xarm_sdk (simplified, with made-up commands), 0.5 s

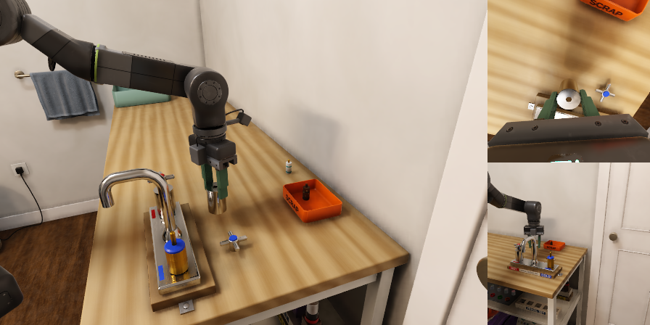R 489 -453 910, -1 0 -100, -30 -95 0, 42. Camera 23 -834 1262, 76 49 -44, 52 -85 -5
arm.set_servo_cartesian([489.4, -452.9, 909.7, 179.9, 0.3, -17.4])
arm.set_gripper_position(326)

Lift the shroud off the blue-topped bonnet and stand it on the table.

arm.set_servo_cartesian([496.0, -451.0, 899.4, 179.9, 0.0, -17.4])
arm.set_gripper_position(291)
